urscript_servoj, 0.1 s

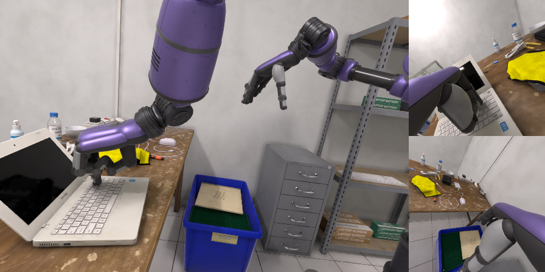R joints 109 11 -82 108 69 -100 93, 659 67 333, 0 0 -100, 100 0 0, 168, tips 26 -19 216, 37 182 218, 7 183 219, -22 184 213, -49 181 180. L joints -44 132 9 106 43 -53 136, 781 750 41, 20 12 -97, -55 -81 -21, 0, tips 37 -77 140, 30 -84 218, 10 -77 130, -17 -70 116, -39 -68 104. Torso joints 396. Camera 172 932 350, 68 -70 -22, -69 -71 13
servoj([1.8986, 0.1981, -1.4321, 1.8784, 1.2030, -1.7372, 1.6203]) # right
rq_move(0) # right
set_thumb([0.026, -0.019, 0.216]) # right
set_index([0.037, 0.182, 0.218]) # right
set_middle([0.007, 0.183, 0.219]) # right
set_ring([-0.022, 0.184, 0.213]) # right
set_little([-0.049, 0.181, 0.180]) # right
servoj([-0.7673, 2.2966, 0.1488, 1.8553, 0.7461, -0.9265, 2.3693]) # left
rq_move(255) # left
set_thumb([0.037, -0.077, 0.140]) # left
set_index([0.030, -0.084, 0.218]) # left
set_middle([0.010, -0.077, 0.130]) # left
set_ring([-0.017, -0.070, 0.116]) # left
set_little([-0.039, -0.068, 0.104]) # left
set_torso([0.396])

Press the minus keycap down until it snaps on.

servoj([1.8987, 0.1973, -1.4323, 1.8773, 1.2027, -1.7371, 1.6199]) # right
servoj([-0.7715, 2.2963, 0.1493, 1.8529, 0.7455, -0.9242, 2.3696]) # left
set_thumb([0.037, -0.078, 0.140]) # left
set_little([-0.039, -0.068, 0.105]) # left
